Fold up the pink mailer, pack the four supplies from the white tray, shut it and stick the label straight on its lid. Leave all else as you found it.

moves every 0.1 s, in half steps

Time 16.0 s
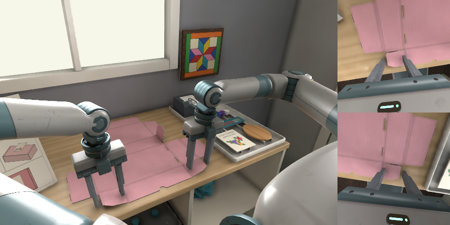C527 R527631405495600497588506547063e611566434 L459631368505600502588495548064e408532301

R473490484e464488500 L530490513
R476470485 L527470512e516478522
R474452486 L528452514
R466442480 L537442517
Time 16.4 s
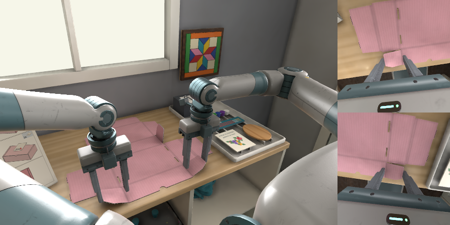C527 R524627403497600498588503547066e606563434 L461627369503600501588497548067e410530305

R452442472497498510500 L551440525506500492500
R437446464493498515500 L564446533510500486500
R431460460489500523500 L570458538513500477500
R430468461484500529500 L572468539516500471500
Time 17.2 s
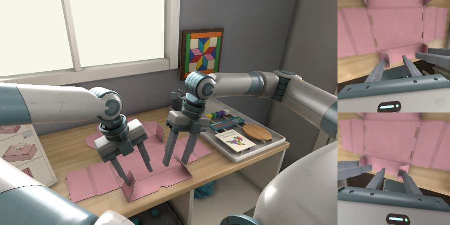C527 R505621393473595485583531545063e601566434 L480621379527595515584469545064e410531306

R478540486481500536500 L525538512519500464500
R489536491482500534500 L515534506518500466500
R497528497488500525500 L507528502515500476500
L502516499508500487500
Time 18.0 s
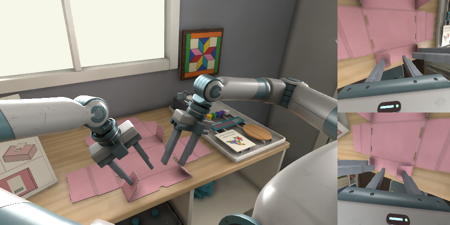C527 R506617394463591480580542543063e609573434 L479617379536591520580459543064e405538299

R590406560517500469500 L404406459483500531500
R599420578517500469500 L383420460483500531500
R595448599515500470500e539432497 L366450474483500531500e504466469
R588476616515500470500 L357478490482500529500e504480486
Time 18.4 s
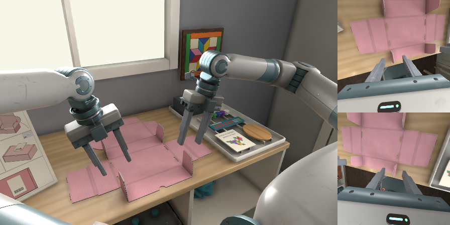C527 R520606406478597489585525546063e614559434 L461606374521597512585476546064e406529292

R579506627514500472500 L352508506484500527500e503494503
R569528633514500474500 L353528516486500526500
R555550629512500479500 L363552526487500523500
R541568619511500482500 L379568529490500520500
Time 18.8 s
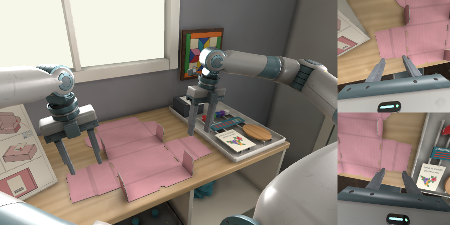C527 R529610426491599495587510548063e619557433 L439610377509599504588490547064e407529293

R525574591 L409576531
R511572564 L442572528
R501550535 L468552519
hold
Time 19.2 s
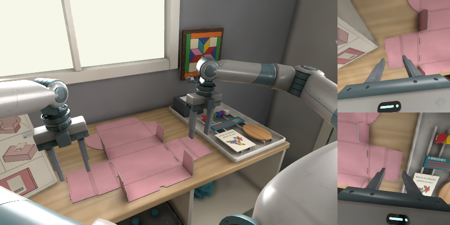C527 R531621436495600497588506548063e619562434 L430621381505600502588494547064e406535298

hold
hold
R502500499502500499500
hold
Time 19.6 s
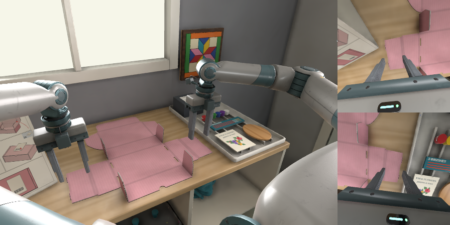C527 R531622437495600497588505548063e619563434 L429622381505600503588495547064e406536298

hold
hold
R497518499 L500518500e502504512
R496536499 L497536503
R496552499 L497552503
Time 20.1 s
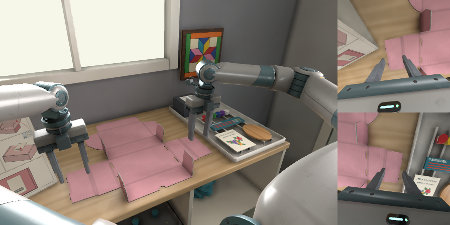C527 R531623437495600498588505548063e618564434 L429624382505600503588494547064e406536299

R498556501 L499556503
R497548499 L503548501
R497536497 L506536500
R493522492 L511520502
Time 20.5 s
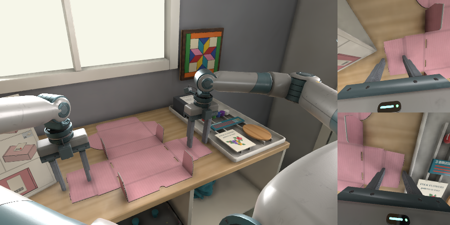C527 R530632437496600497588505548063e618568434 L429632382505600502588494547064e406540301

R489510491 L516510505
R486504490 L517504507
R483502489 L520502508
R487500492 L515500507
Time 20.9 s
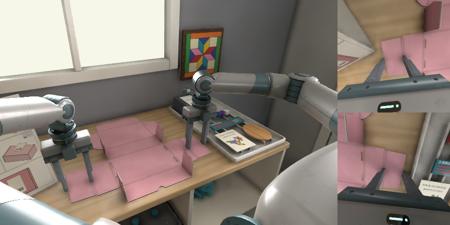C527 R529632436496600498588504548064e616568434 L430632383503600502588496547065e406540303

R492496494 L512496504501500497500
R492488494503500497500e479486501 L512488504499500503500e501502504
R492480494507500489500e463474502 L512478504495500510500e520472533
R491470492513500477500 L515468506489500523500e535456558
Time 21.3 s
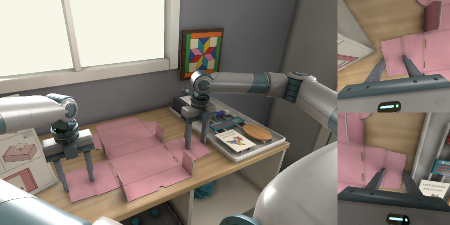C527 R529632436499600500588501548065e614567434 L430632383501600500588499548066e407539304

R486462490519500468500 L519462506482500534500e551442582
R481462487521500461500 L525462511479500539500e563444597
R476464485522500459500e372440484 L528464514478500541500e572450606
R471466482524500458500e365430476 L531466517478500541500e573470608
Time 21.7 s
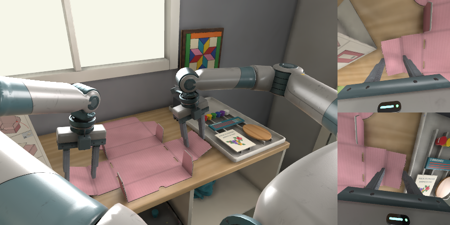C527 R527626435520598510586478546065e599559433 L432626384481597489586522546066e415529317

R471470482521498463500e376424470 L530470515481500538500e565490598
R496474495510498486500e454434484 L505476502493500515500e514508529
R525484512496500512500e550464504 L477486487507500489500
R543504521484500533500e616498520 L458506476519500468500
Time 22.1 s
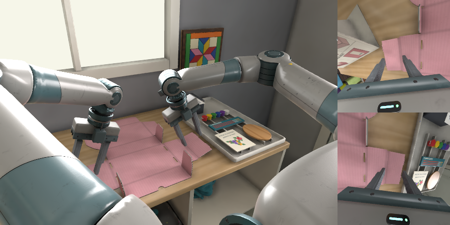C527 R525623434532593517582463544063e588548430 L434623385468593482582536544064e421528325

R545524521477500544500 L459524474524500458500
R529540511475500544500 L475540483526502457500
R515550506476500542500e608572512 L487548492524500458500
R503544501482500534500e580570506 L497542499518500466500
